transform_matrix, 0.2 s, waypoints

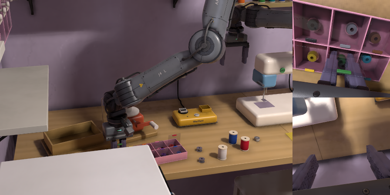R 463 16 205, 0 0 -100, 0 100 0, 94. L 104 590 20, 0 0 -100, -12 99 0, 19. Base. Camera -1096 752 748, 90 -20 -39, -22 -98 -1
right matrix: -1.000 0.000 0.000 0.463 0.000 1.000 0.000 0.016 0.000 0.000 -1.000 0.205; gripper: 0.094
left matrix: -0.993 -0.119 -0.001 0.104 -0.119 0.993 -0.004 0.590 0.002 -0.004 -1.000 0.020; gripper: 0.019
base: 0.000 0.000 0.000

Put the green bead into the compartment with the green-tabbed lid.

left matrix: -0.993 -0.119 -0.001 0.104 -0.119 0.993 -0.004 0.590 0.002 -0.003 -1.000 0.020; gripper: 0.034
